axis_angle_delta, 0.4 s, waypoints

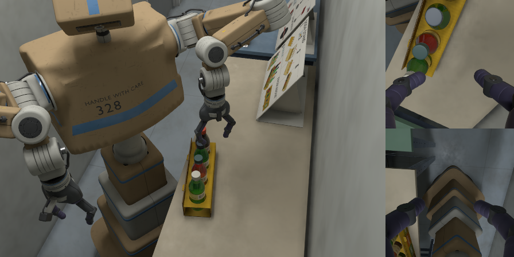R 328 -287 1095, 0 0 -100, -74 -67 0, 58, tips 0 -38 146, 0 37 147. L 282 183 1041, 1 -1 -100, 24 97 -1, 58, tips 0 37 146, 0 -37 147. Base. Camera 933 -304 1916, -59 37 -72, 57 82 -5

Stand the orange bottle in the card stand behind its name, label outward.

right position: 0.0 0.0 0.0; rotation: -0.98 0.17 -0.08 0.1; gripper: 5.8; thumb: 0.0 0.0 0.0; index: 0.0 0.1 0.0
left position: 4.0 9.2 4.6; rotation: 0.86 0.51 0.09 0.4; gripper: 5.8; thumb: 0.0 0.0 0.0; index: 0.0 -0.1 0.0
base: 0.0 0.0 0.0
